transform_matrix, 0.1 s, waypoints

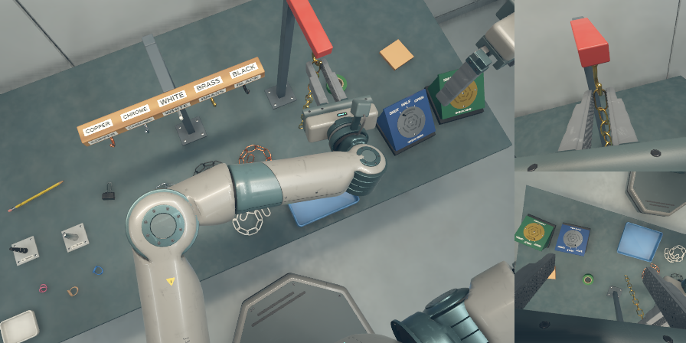R 405 -473 1357, 0 0 -100, 0 100 0, 128. L 612 -313 1215, 90 -29 -33, -31 -95 0, 19. Camera 313 2 1984, 22 -12 -97, -52 -86 -1
right matrix: -1.000 0.000 -0.001 0.405 0.000 1.000 0.002 -0.473 0.001 0.002 -1.000 1.357; gripper: 0.128
left matrix: 0.315 -0.312 0.897 0.612 -0.101 -0.950 -0.295 -0.313 0.944 0.002 -0.331 1.215; gripper: 0.019

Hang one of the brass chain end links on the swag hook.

right matrix: -1.000 0.000 0.000 0.405 0.000 1.000 0.002 -0.473 0.000 0.002 -1.000 1.357
left matrix: 0.322 -0.311 0.894 0.612 -0.103 -0.950 -0.294 -0.313 0.941 0.003 -0.338 1.216; gripper: 0.000
